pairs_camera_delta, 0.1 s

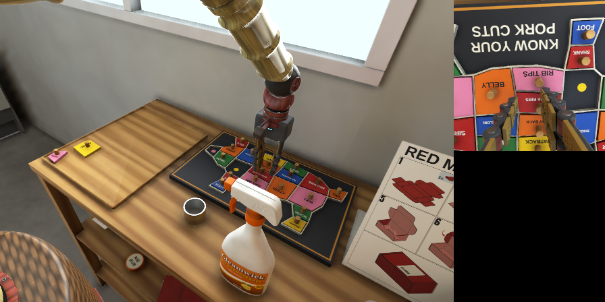R 118 46 776, -4 78 63, -84 -37 40, 34. Base. Camera 1450, 6 -78 -63

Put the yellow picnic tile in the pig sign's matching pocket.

position x=-63 y=-13 z=+9 rotation rx=+0.0 ry=+1.9 rz=+2.0 | base forward=+0 left=+0 turn_left=+0.0
